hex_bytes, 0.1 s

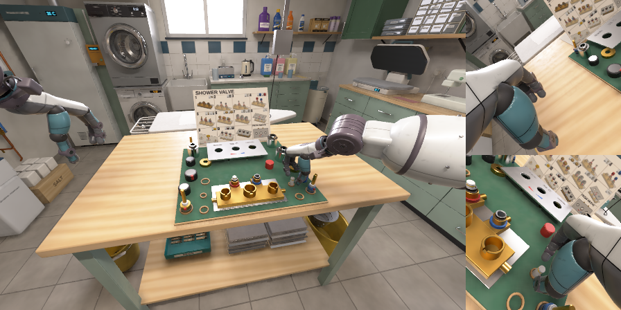R 228 424 505, 0 100 0, -42 -1 91, 19, tips 21 31 153, 22 86 154, 9 54 93. L -411 244 419, 0 100 1, 0 1 -100, 75, tips 21 -11 154, 30 -105 155, 6 -106 154. Base. Head -10 33. Camera 480, 0 55 84, 100 0 0

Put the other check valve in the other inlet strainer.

7FD7FB805800800800D798008008008008008008008008008008008008008008005E7800800800800800800800800800800800800800800
